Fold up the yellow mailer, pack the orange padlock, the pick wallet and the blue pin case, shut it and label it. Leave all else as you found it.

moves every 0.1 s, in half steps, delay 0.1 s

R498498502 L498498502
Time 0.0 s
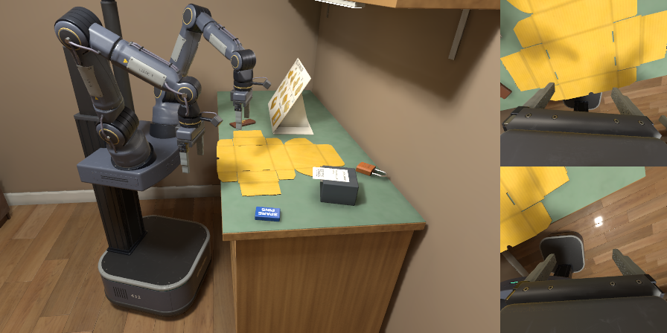C530 R458629477500600500477500403110e389532480 L495621542500600500477500403110e448535599

R503488506
R513470511
R523454518
R526446520
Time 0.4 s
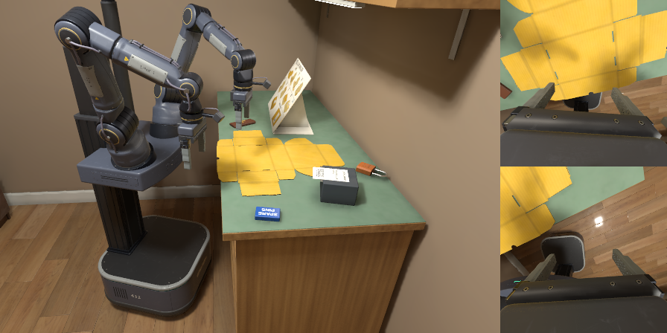C530 R459625479500600500477500403110e389532480 L495621542500600500477500403110e448535599

R524452520
R517464513
R511476509
hold
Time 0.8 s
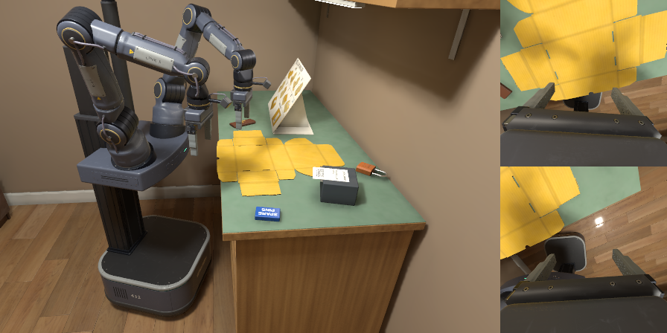C530 R464616482500600500477500403110e390532480 L495621542500600500477500403110e448535599

hold
R498498502
R498498502
hold
R496498504
hold
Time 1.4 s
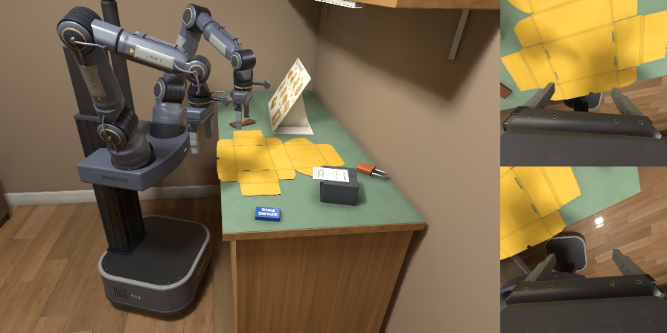C530 R465615482500600500477500403110e390532480 L495621542500600500477500403110e448535599

hold
hold
B500499502
B500493511
B499481527
